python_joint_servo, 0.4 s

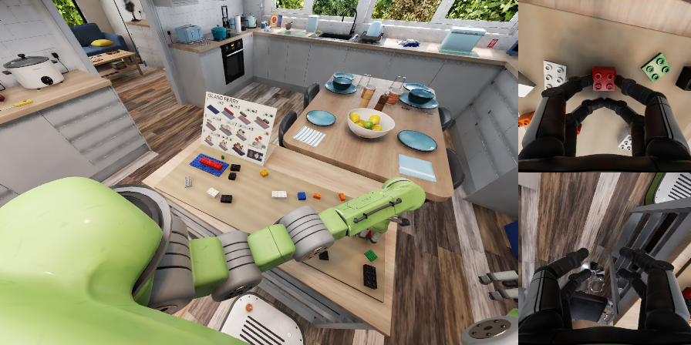R joints 39 14 79 15 127 138 -24, 476 -522 108, 0 0 -100, -38 93 0, 43, tips 18 -30 147, 18 29 147, -18 29 147, -18 -30 147. L joints -41 38 41 16 39 -117 89, 524 -187 32, 0 0 -100, -99 -16 0, 25, tips 19 19 146, 18 -22 147, -18 -6 141, -18 5 141. Torso joints 713. Base. Camera 104 33 677, 59 31 -75, 46 -89 0
right.servo_j([0.688, 0.250, 1.374, 0.264, 2.222, 2.417, -0.425])
right.gripper.move(0.043)
right.move_thumb(0.018, -0.030, 0.147)
right.move_index(0.018, 0.029, 0.147)
right.move_middle(-0.018, 0.029, 0.147)
right.move_ring(-0.018, -0.030, 0.147)
left.servo_j([-0.713, 0.667, 0.720, 0.283, 0.686, -2.044, 1.559])
left.gripper.move(0.025)
left.move_thumb(0.019, 0.019, 0.146)
left.move_index(0.018, -0.022, 0.147)
left.move_middle(-0.018, -0.006, 0.141)
left.move_ring(-0.018, 0.005, 0.141)
torso.move(0.713)
base.move(0.000, 0.000, 0.000)

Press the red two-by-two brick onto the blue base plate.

right.servo_j([0.688, 0.249, 1.375, 0.264, 2.222, 2.417, -0.425])
right.move_thumb(0.018, -0.030, 0.146)
right.move_index(0.018, 0.030, 0.147)
right.move_middle(-0.018, 0.030, 0.147)
left.servo_j([-0.713, 0.664, 0.764, 0.267, 0.708, -2.083, 1.581])
left.gripper.move(0.011)
left.move_thumb(0.019, -0.001, 0.138)
left.move_index(0.018, 0.008, 0.134)
left.move_middle(-0.018, 0.006, 0.136)
left.move_ring(-0.018, -0.006, 0.136)
